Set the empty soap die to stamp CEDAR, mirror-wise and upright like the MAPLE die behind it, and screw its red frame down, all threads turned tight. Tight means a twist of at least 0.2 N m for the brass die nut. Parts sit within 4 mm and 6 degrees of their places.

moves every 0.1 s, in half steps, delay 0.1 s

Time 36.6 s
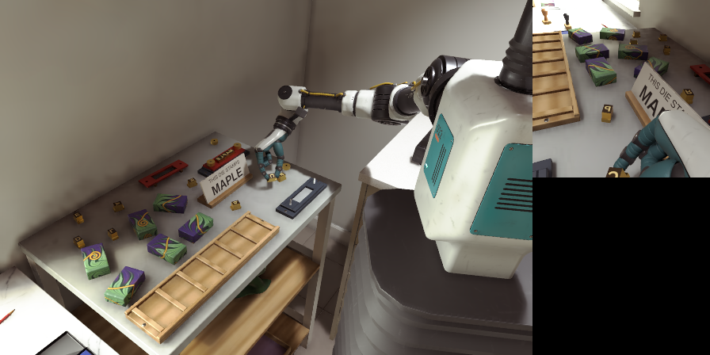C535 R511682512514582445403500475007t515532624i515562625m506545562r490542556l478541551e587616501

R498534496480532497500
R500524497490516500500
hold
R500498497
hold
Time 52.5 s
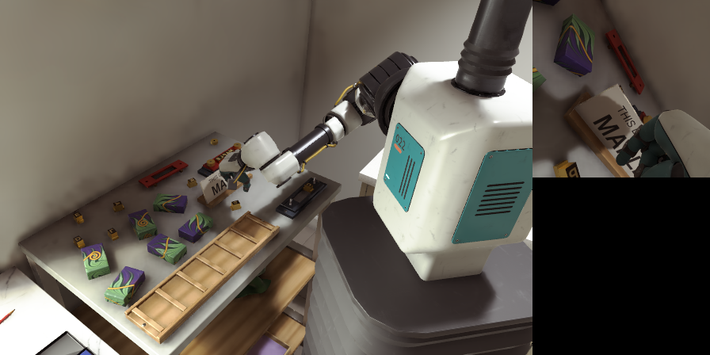C535 R483677489519593532415499553020t515522624i515572625m507544574r490540566l479539559e564612497

B528508577
B527507572
B524506563
B520505554
B515504542
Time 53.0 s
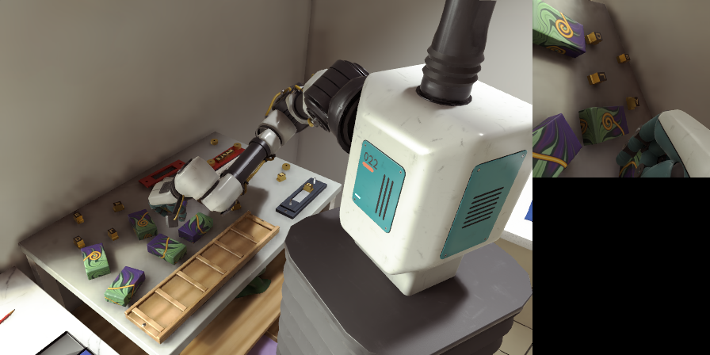C535 R445677454510593536404499529020t515522624i515572625m507544574r490540566l479539559e521612484

B511503530
B507501518
hold
hold
hold
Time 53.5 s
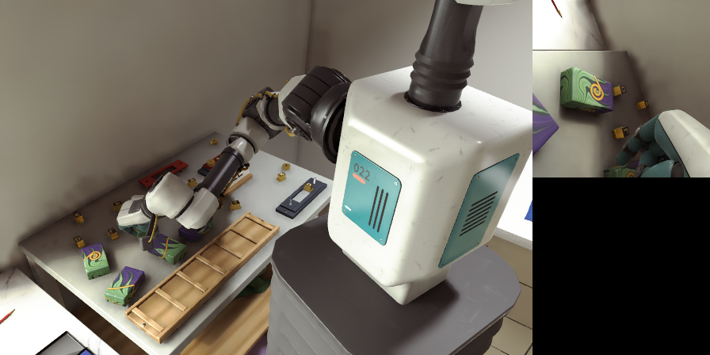C535 R434677439506593537402499520020t515522624i515572625m507544574r490540566l479539559e507612476

hold
hold
hold
hold
hold
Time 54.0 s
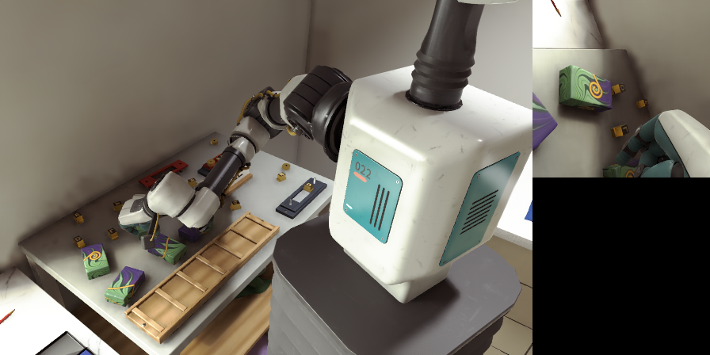C535 R434677440506593537402499520020t515522624i515572625m507544574r490540566l479539559e507612476

hold
R470498515497512500500
R437498532494526501500
R398498552492536501500
R382502562490536503500
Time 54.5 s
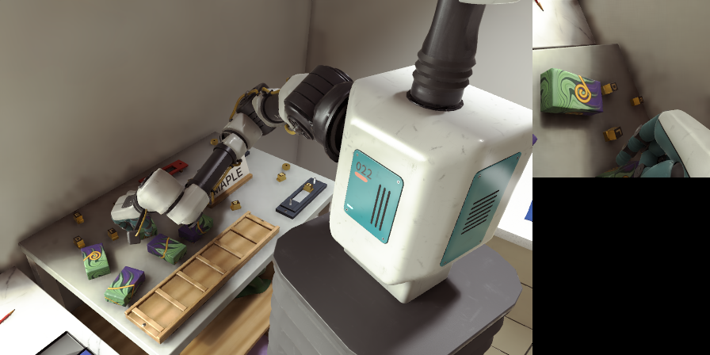C535 R427677444510594534404499530020t515522624i515572625m507544574r490540566l479539559e503610476

R371502569492536504500
R373502570493534505500
R381504566493532505500
R390504561495530506500
R404508554495528506500
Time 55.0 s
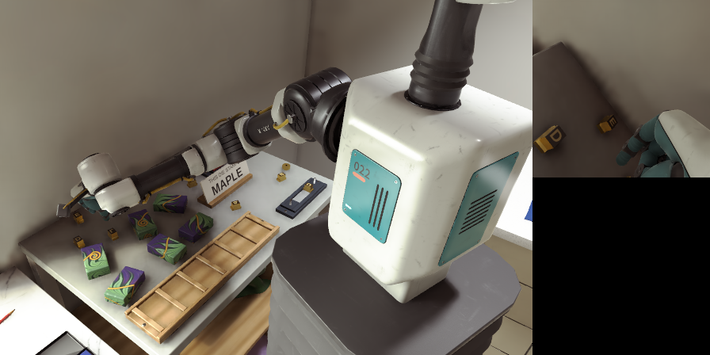C535 R398678460516596523417500555020t515522624i515572625m507544574r490540566l479539559e490622462

R417510547496526505500
R431514539496524505500
R450526527499520504500
R470536515499514504500
R490530503
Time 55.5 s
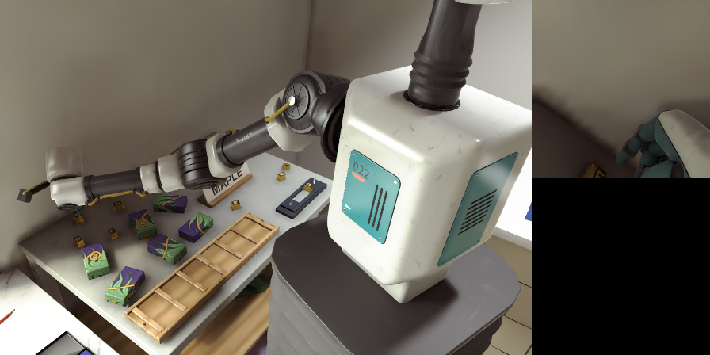C535 R381683470517597516430501571020t515522624i515572625m507544574r490540566l479539559e472626440

hold
R504498498502500501500
hold
hold
R503496500
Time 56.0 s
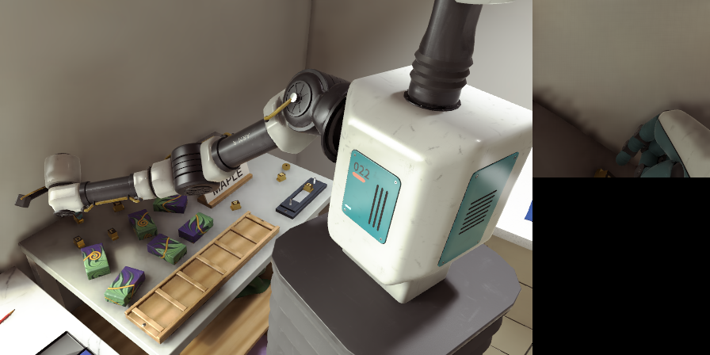C535 R380686470517597515431500572020t515522624i515572625m507544574r490540566l479539559e469626434

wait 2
R506502499
R507508501
R507516501
R506516499
hold
